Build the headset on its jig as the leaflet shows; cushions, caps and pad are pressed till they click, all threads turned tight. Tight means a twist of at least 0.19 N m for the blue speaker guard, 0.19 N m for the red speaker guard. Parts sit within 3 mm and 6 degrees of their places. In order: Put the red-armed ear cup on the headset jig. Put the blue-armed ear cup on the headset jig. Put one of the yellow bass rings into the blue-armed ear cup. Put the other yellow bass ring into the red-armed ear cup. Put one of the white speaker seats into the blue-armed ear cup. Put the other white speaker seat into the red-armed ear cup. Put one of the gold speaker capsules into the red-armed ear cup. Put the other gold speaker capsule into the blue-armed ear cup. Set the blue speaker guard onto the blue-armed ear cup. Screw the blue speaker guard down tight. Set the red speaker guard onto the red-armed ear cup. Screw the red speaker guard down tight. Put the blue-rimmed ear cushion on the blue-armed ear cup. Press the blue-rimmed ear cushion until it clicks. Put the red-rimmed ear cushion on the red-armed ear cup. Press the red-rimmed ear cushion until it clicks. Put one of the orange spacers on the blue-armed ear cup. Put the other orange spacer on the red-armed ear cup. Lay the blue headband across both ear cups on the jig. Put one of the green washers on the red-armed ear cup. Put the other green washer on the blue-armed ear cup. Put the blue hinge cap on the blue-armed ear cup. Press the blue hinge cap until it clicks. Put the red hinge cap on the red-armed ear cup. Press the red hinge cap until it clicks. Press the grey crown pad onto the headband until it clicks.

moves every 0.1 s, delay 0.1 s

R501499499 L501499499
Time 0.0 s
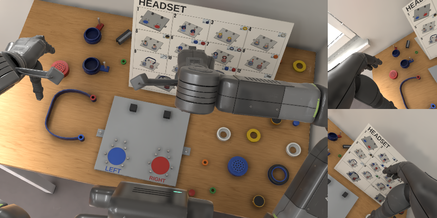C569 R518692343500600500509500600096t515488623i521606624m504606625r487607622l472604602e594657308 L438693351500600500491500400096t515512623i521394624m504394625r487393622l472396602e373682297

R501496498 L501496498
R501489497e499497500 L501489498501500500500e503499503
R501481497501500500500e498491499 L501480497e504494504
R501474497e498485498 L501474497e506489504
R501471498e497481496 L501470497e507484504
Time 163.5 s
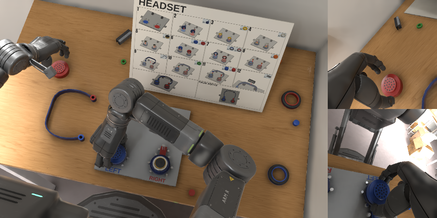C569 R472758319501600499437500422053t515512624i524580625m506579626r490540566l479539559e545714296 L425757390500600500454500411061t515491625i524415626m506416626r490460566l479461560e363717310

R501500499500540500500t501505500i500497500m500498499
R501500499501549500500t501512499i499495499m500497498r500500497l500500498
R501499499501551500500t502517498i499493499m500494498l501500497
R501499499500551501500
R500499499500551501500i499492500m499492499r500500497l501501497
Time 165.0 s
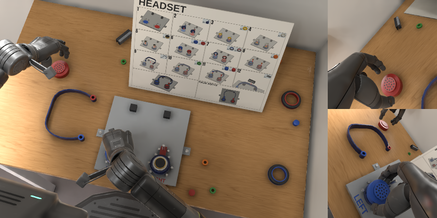C569 R472758319499600499468500595050t514513624i524578626m506578625r490541557l478542551e540737252 L425757390500600500454500411061t515491625i524415626m506416626r490460566l479461560e363717310

Rt502516498r500501499
Rt501508499i500496499m500496499
R500499500500499500500t499500500i500499500m500499500r500499500
R500499500500487500500t500499500i500501500m500501500r500499501
R500500500500468500500t500499500i500502500m500502500
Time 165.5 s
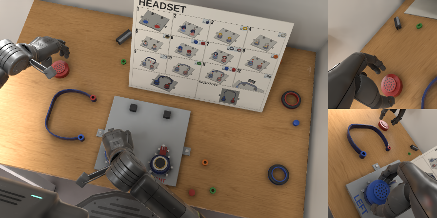C569 R472758320499600499463500593053t514511624i524579626m506579625r490541557l478542551e541737253 L425757390500600500454500411061t515491625i524415626m506416626r490460566l479461560e363717310

R501500500500454500500t500499500i500503500m500503500
R501500500500449500500t500498500i500503500m500503500
R501499500499448501500t500496500i500505500m500505500r500500503l501498502e528471537
R501499500499447501500t501497500l500498505
R501499500500448501500t501499500r500499503l500499504
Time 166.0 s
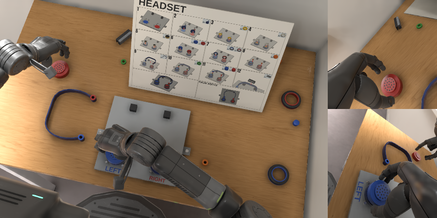C569 R472758319501600499405501532062t514507624i524584625m506584625r490541559l479540553e557723270 L425757390500600500454500411061t515491625i524415626m506416626r490460566l479461560e363717310

R501499499500448501500t501501500r500499505l500499506
R501499499499448501500e486486539
R500499499499447500500r500500504l501499504
R500499499499448500500
R500498500500448500500r500500502
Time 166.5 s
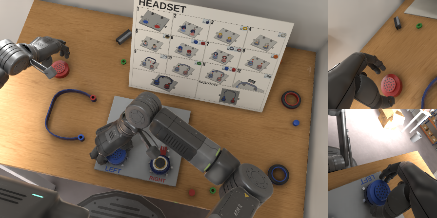C569 R472758319501600499417500444062t515508624i524585625m506585625r490540565l479539559e550715290 L425757390500600500454500411061t515491625i524415626m506416626r490460566l479461560e363717310

R501498500500459500500
R501499499500478500500
hold
hold
hold
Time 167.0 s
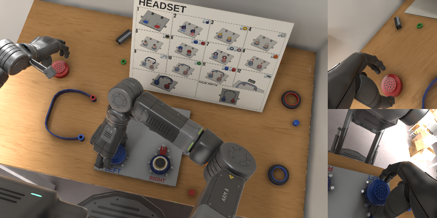C569 R472758319501600499443500418062t515508624i524585625m506585625r490540566l479539560e544712297 L425757390500600500454500411061t515491625i524415626m506416626r490460566l479461560e363717310

hold
hold
R500499499
R500499498
hold
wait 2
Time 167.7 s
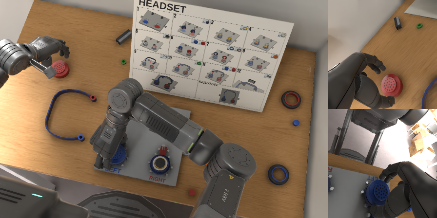C569 R472758319501600499443500418062t515508624i524585625m506585625r490540566l479539560e544712297 L425757390500600500454500411061t515491625i524415626m506416626r490460566l479461560e363717310

R501499499500501500500t500506500i500495500m501495500
R501499500500503500500
R501499500500505500500i500495500m500495500
R501499499500509500500t500499500i500495500m500495500
R501499499500524500500i499500500m500495500
R501499499501540500500t500505500i499499500m500498499
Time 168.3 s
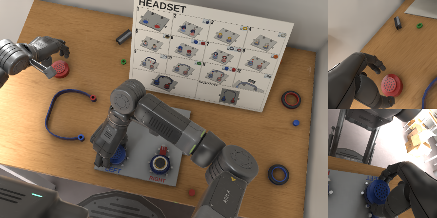C569 R472758319502600499430500429053t515511624i524580626m506579626r490540566l479539560e547714294 L425757390500600500454500411061t515491625i524415626m506416626r490460566l479461560e363717310

R501499499501549500500t501513499i499497500m500498499r500501498l500500498
R501499499500551501500t501518498i500493499m499495498r500500497l501500497
R501499499500551501500t502515498m500493498
R500499499500550500500t502515498i499492499m500491498r500500497l501501497
R500499499500550500500i499492499r500500497
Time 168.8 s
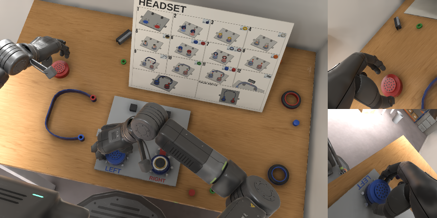C569 R472758319500600498400501508050t514514624i524580625m507580625r491540563l480539556e558720276 L425757390500600500454500411061t515491625i524415626m506416626r490460566l479461560e363717310

R500499500501550500500l500500498e495522462
R500499500501550500500r500500497l500500498
R500499499500551500500
R500499500500551500500t503515498r499500497l500501498
R500499500500548500500
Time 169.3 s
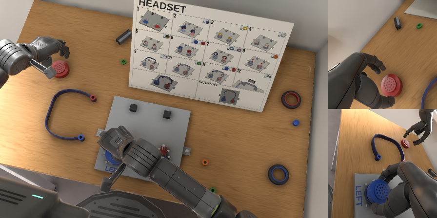C569 R472758319498600499450500587050t515514624i524579625m507579625r490540558l479540553e549732258 L425757390500600500454500411061t515491625i524415626m506416626r490460566l479461560e363717310

R500499500501532499500
Rr500501499l500501499
R500499500500502499500
hold
Rr500501499l500501499
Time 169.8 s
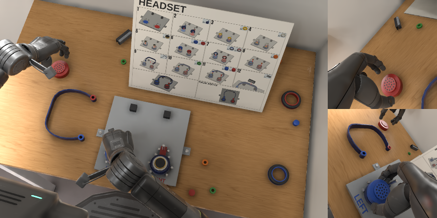C569 R472758319499600499468500595050t515514624i524579625m507579625r490541557l478541552e541737253 L425757390500600500454500411061t515491625i524415626m506416626r490460566l479461560e363717310

Rt501508500i499496500m500496500
R500500500500499500500t499500500i500500501m500500501r500499500l500499500
R500500500500487500500t500499500i500501500m500501500r500499501l500499501
R500500500500468500500t500499500i500502500m500502500
R501500500500454500500t501499500i500503499m500502499
R501499500500449501500t500498500i500503500m500503500
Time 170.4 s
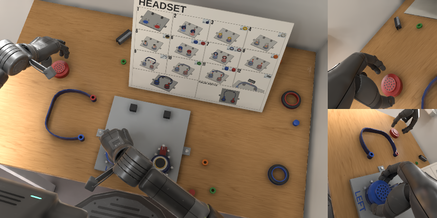C569 R472758319500600499436501577055t516511624i524581625m507581625r490540557l478541552e551731260 L425757390500600500454500411061t515491625i524415626m506416626r490460566l479461560e363717310

R501499500499448501500t500497500i500504500m500503500
R501499500499448501500
R501499500500447501500r500500501e505476539
R501499500500448501500m500501500r500500502l501498502
R500499499499448501500r500501505l501498503
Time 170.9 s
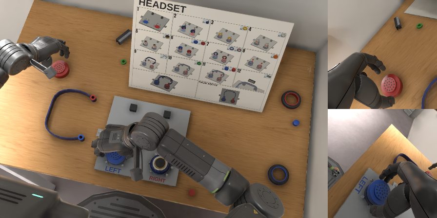C569 R472758319501600499400501496061t516508624i524585625m507584625r490540558l478540553e558718279 L425757390500600500454500411061t515491625i524415626m506416626r490460566l479461560e363717310

R500499499499448500500t499500500r500500504l501499505
R500499499500448500500r500499503
R500499499500448500500r500499503
R501499499500459500500l500500502
R501498499500478500500r500500502
